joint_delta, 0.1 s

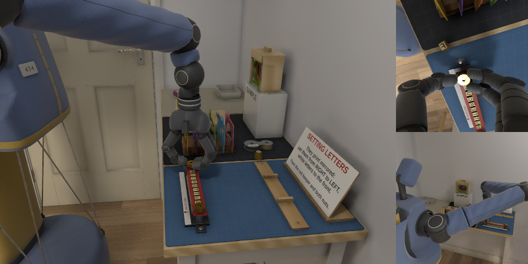R joints 115 44 -118 111 -75 12 164, 719 -269 39, 0 0 -100, 99 -15 0, 17, tips 0 -20 158, 15 19 160, -15 20 160. Torso joints 535. Base. Camera 792 -1012 481, -6 91 -41, 100 7 0

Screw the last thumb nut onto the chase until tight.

R503499496501503502469501t500498500i500502500m500502500 B500500500
